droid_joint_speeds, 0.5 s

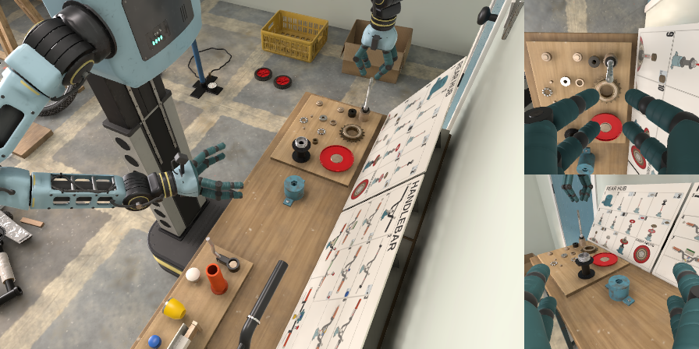R joints -39 65 -24 124 27 22 91, 320 -132 174, 63 76 -18, 77 -64 -1, 112, tips 19 -66 131, 19 66 131, -19 66 131, -19 -66 131. L joints 96 54 -109 86 -85 76 31, 523 314 224, 0 -1 -100, 100 0 0, 23, tips 19 20 131, 19 -19 131, -19 -19 131, -19 19 131. Torso joints 819. Base. Camera 706 -572 905, -33 51 -80, 88 48 -7

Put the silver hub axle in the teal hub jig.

[0.00, 0.00, 0.00, 0.00, 0.00, 0.00, 0.00, 0.00, 0.000, 0.000, 0.000, 0.000, 0.000, 0.000, 0.000, 0.000, 0.000, 0.000, 0.000, 0.000, 0.00, 0.01, 0.00, 0.00, 0.00, 0.00, 0.00, 0.78, 0.000, 0.000, 0.000, 0.000, 0.000, 0.000, 0.000, 0.000, 0.000, 0.000, 0.000, 0.000, 0.000, 0.000, 0.000, 0.000]
